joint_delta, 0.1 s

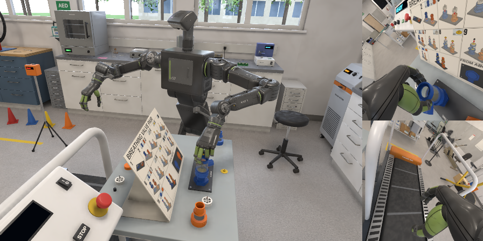R joints 21 68 -14 120 -128 78 -137, 454 -363 181, 2 3 -100, 99 -15 1, 64, tips 15 7 124, 24 86 126, 6 86 125, -10 41 66, -22 39 59. L joints 73 70 -82 102 62 -53 37, 519 357 131, -2 0 -100, -100 4 2, 42, tips 16 -18 124, 23 -75 125, 6 -76 125, -10 -40 62, -21 -39 56. Torso joints 459. Base. Camera 1289 674 692, -79 -44 -43, -50 87 3

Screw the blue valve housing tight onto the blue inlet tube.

R502499499499499501500499t500500500i500500500m500500500r500500500l500500500 L497507507440686563181485t500484497i499509499m500509498r500500497l501500499 B500500500
